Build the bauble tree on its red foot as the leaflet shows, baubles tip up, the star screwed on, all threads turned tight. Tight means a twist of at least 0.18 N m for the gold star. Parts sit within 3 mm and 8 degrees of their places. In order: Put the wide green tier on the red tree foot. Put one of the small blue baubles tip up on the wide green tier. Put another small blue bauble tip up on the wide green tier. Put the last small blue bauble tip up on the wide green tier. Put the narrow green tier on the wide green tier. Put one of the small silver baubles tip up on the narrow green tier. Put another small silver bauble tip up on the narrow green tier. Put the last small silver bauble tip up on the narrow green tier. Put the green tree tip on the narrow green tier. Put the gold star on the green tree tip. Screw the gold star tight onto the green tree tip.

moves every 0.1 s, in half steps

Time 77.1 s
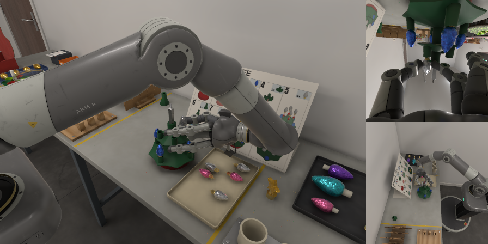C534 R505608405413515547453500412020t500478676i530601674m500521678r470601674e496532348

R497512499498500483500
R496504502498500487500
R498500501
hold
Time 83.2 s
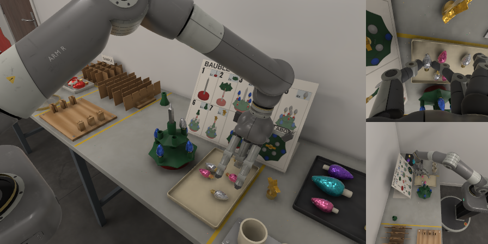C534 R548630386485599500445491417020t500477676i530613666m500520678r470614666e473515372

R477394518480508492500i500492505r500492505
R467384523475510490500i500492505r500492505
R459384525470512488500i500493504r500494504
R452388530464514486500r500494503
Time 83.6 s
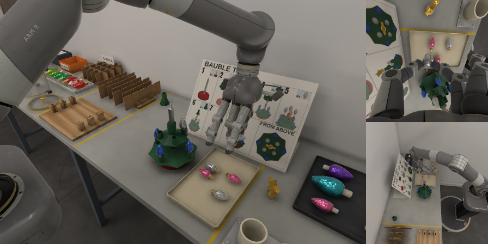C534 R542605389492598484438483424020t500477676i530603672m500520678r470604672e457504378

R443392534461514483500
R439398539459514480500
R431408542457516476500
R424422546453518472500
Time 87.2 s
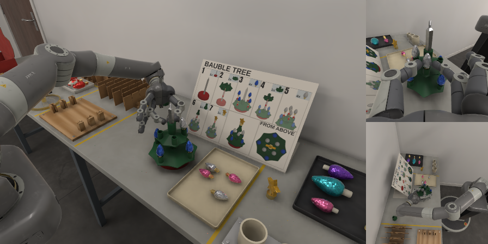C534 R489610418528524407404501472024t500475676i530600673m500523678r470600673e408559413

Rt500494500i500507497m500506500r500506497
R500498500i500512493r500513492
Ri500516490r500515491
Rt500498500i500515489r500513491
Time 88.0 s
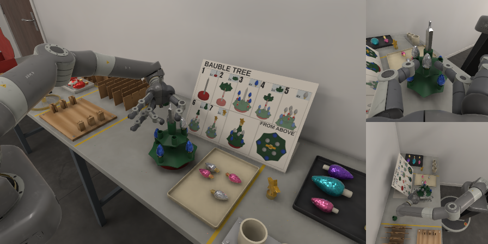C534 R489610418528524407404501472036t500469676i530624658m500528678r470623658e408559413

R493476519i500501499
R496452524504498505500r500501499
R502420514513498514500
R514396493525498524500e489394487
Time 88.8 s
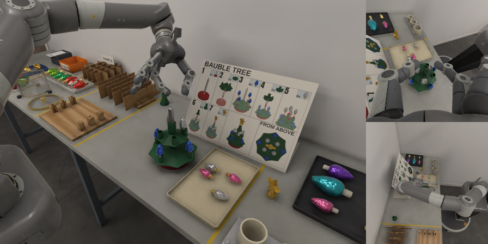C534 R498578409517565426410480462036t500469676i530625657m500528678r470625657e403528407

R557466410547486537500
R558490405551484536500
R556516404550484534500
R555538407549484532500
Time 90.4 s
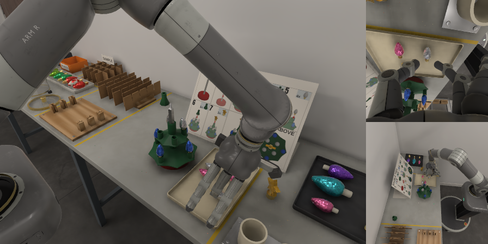C534 R528628360477596515444500417036t500469676i530625657m500528678r470625657e466503369

R498502501500500500500
hold
R500502500t500502500m500499500
R500512500t500502499i500499501m500497499r500499501
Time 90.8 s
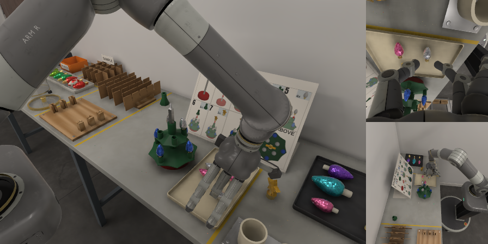C534 R528628360477596516444500417035t500470676i530625657m500528678r470625657e466503369

R500528500500498500500t500501500i500501500m500499500r500501500
R499536498t500502500i500500501m500498500r500500501
R499536498t500504499i500495504m500494499r500495504
R499528498t500501500i500497503m500500501r500497503
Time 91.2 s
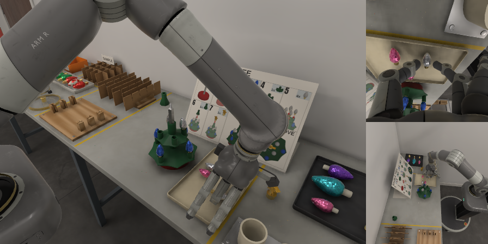C534 R528635359476596515445500417028t500473675i530622659m500524677r470622659e469507370

R498518501t500502500i500501499m500499500r500501499
Rt500500501i500503497m500501501r500503497
R500502500
hold
hold
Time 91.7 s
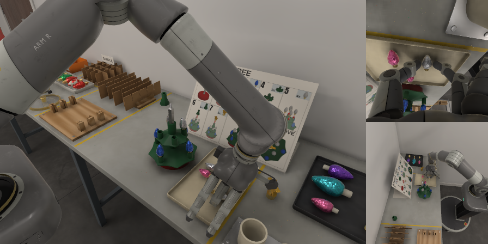C534 R528637360477596516445500417029t500473676i530624657m500525678r470624657e470509370

Rt500502500m500498500
Rt500505500m500494500
Rt500501500m500499500
Rt500504499i500497503m500494498r500497503
Rt500505498i500494505m500492497r500494505
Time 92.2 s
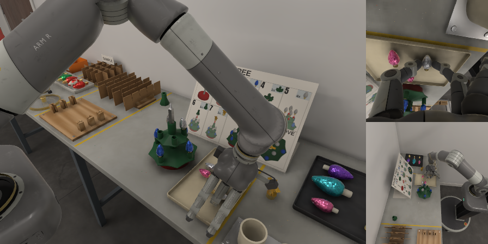C534 R528637360477596516445500417023t500475676i530624657m500522678r470624657e470509370

R500484500i500493506r500493506
R500462500t500505498i500492506m500494498r500492506
R496432502506488499500t500504499i500492506m500496499r500492506
R492408506517474498500t500503499i500492506m500497499r500492506
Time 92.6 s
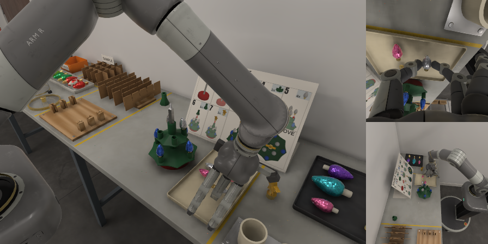C534 R527629360477596516448502415021t500476675i530615665m500521678r470615665e467503368

R487392511524462499500i500493505r500493505
R484388517530454499500i500496502r500496502
R482390522534450497500i500498501m500495499r500498501
R478394524537448493500t500504499i500499501m500494498r500499501
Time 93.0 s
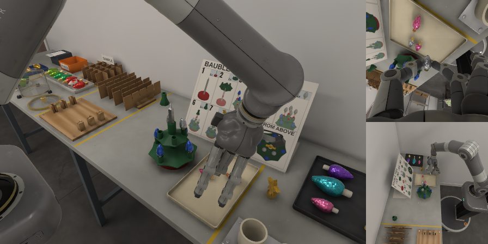C534 R524605363472592528478522405022t500476675i530608669m500521678r470608669e460489354

R475402526542446491500i500497502r500497502
R471412527543444488500i500495503m500493498r500495503
R472422529546444484500i500495503r500495503
R471432532549444483500i500495502r500495502
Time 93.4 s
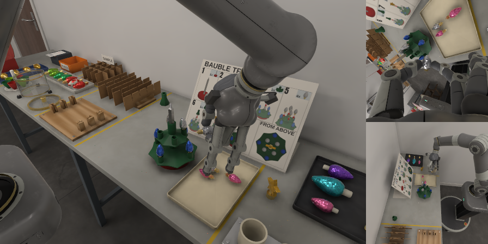C534 R518585370466584543521551417021t500476675i530604672m500521678r470604672e454480341

R470446530550446480500i500496502m500494498r500496502
R470456530551448477500
R471470532554448474500
R471484532555452471500
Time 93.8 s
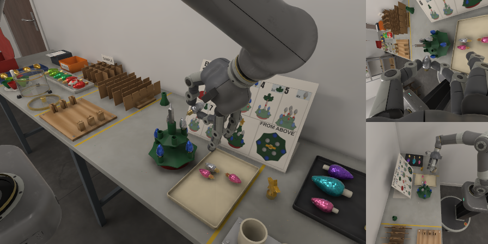C534 R511574377459570558559569458021t500476675i530601673m500521678r470601673e453477334

R469498533554456469500
R468510531555458467500
R470524530556460464500
R472538529555464462500
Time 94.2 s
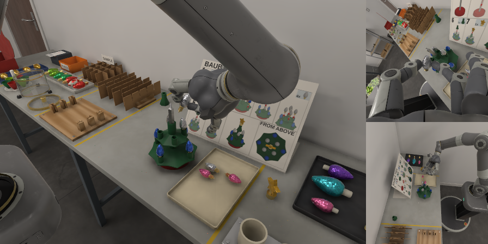C534 R504575383455556569580560503021t500476675i530600673m500521678r470600673e457479330

R474550528553470463500
R473564526553472463500
R477578522551476462500
R481588520547482464500e574562493
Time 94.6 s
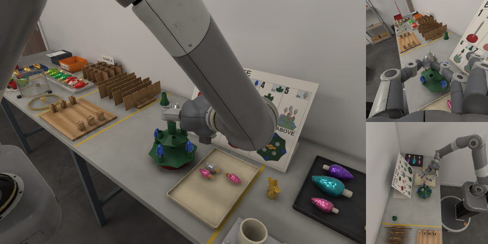C534 R498589391451537579587521545021t500476675i530600673m500521678r470600674e470487327

R485582514535488472500
R492566506519492484500
R498538501507496492500
R500514500503500496500m500495498
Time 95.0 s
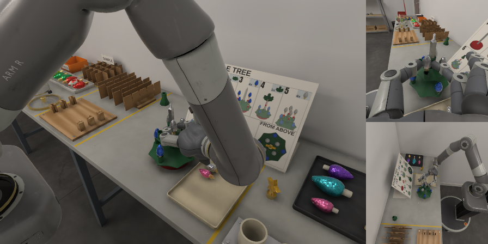C534 R496604393449529581585500553021t500476675i530600673m500521678r470600674e482498326

Ri500501500m500496499r500501500
Rt500503499i500504498m500497499r500504498
Ri500506497r500506497
R500504500497500504500i500506496r500506496
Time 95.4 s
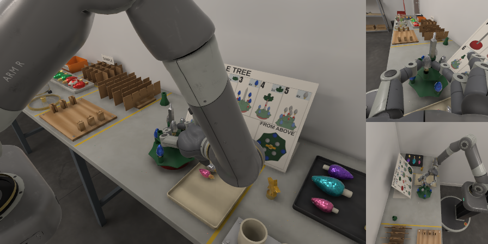C534 R496604393450529582585499552022t500476675i530603673m500521678r470603673e482498326

R499512498494500505500i500505497r500505497
R500518500495500504500
R500522500i500503498r500503498
R501520502494500501500
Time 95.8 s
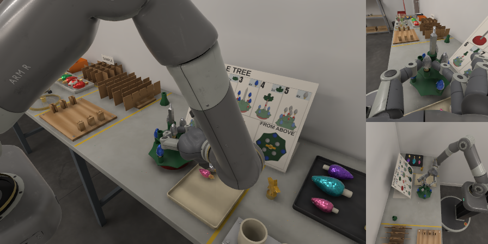C534 R496607393449530581585503553022t500476675i530609669m500521678r470609669e484501327

R502512504484500499500
R500506504484500499500
hold
hold
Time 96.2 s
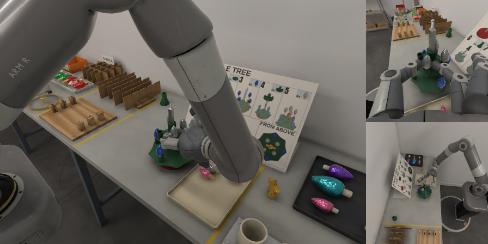C534 R496609393449537578585507552021t500476675i530610668m500521678r470610668e482499330

hold
Ri500499500m500496499r500499500
Rt500501500i500499500m500498500r500499500
Rt500499500i500501500m500501500r500501500
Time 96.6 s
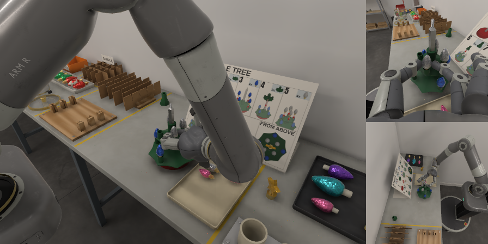C534 R496609393449537578585507552022t500476675i530609668m500521678r470609668e482499330

Rt500498500i500501500m500502500r500501500
Rt500497500m500503500
Rt500496500m500504500
Rt500495500i500505496m500505500r500505496
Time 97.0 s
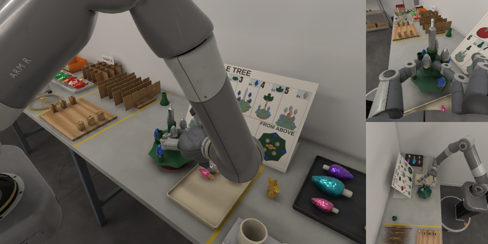C534 R496609393449537578585507552029t500473676i530610668m500525678r470610668e482499330

Ri500509493r500510493
Ri500511492r500511492
Ri500508494r500508494
Ri500505496m500501500r500504496
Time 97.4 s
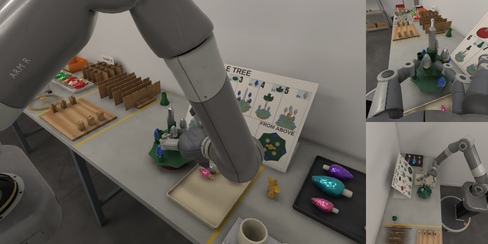C534 R496609393449537578585507552035t500470676i530622659m500528678r470623659e482499330

Ri500503497r500503497
R499498498r500502498
R505486491r500505496
R511470481
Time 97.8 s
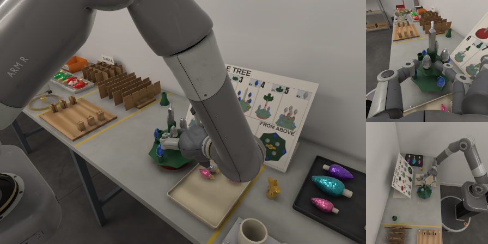C534 R497607392449537578585508552036t500470676i530624657m500528678r470623658e481498329

R519464475483508511500r500503497
R525468479460518524500
R523480489448526530500
R523492493444530531500
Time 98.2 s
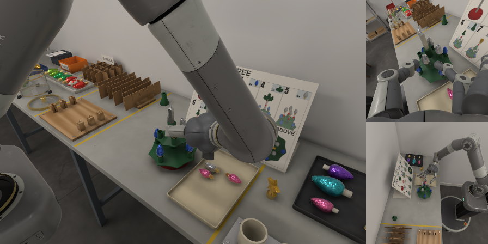C534 R502602388453551572588536532036t500470676i530624657m500528678r470625657e473491333

R524498495445534529500
R524502499444538527500
R523504502446542526500
R523508502449544523500
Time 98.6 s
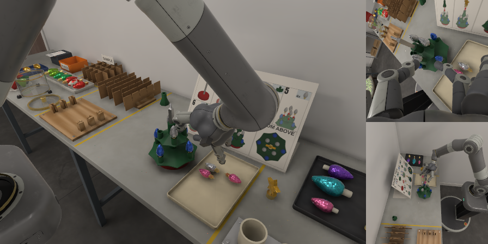C534 R507603387459568561582557492036t500470676i530624657m500528678r470625656e465487342

R522510500450546520500
R521510501451548519500e464496551
R521512503452552516500
R522514505453554514500
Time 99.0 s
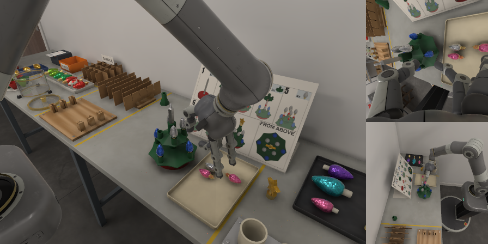C534 R513606387469584544556554437036t500470676i530624657m500529678r470625656e458486352

R521516503456556510500
R520518504457558507500
R521520506458560505500
R521522506459562502500
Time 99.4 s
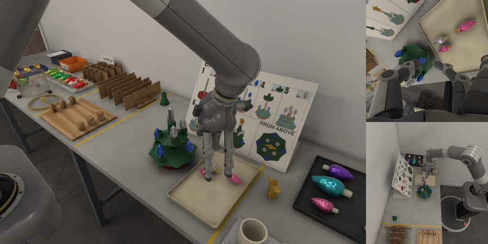C534 R518610388480594527517530406036t500470676i530624657m500529678r470625656e451488364

R521522506461564497500
R521524506463566493500
R521528506464568491500e456554584
R521532506467570487500e454568589
